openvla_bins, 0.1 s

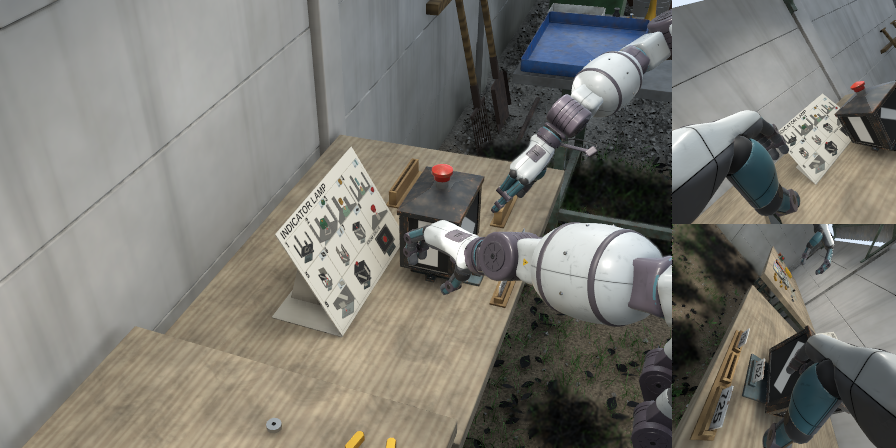R 445 -64 1978, -30 68 67, -68 34 -65, 66, tips 21 -1 153, 21 117 155, 9 54 93. L 187 89 1487, -21 57 79, 61 71 -35, 62, tips 21 -17 153, 33 -99 155, 9 -100 155. Base. Camera 2029, -6 -82 -57

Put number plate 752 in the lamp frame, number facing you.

138 113 134 125 135 135 150 128 125 128 128 130 128 128 128 128 128 128 128 128 128 128 134 128 128 128 128 128 128 128 128 128 128 128 128
